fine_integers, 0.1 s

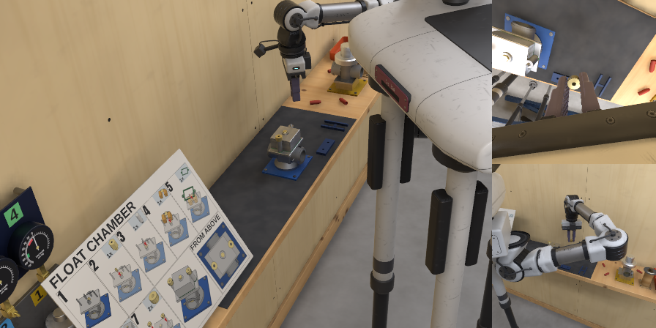R 539 227 156, 0 -1 -100, 99 -16 0, 17. Base. Camera -895 642 1004, 80 -14 -58, -25 -96 -10
53939,22720,15558,23906,20280,-78,1686,0,0,0

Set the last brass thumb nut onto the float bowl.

48956,25825,15258,22431,21896,-70,0,-10,7,0
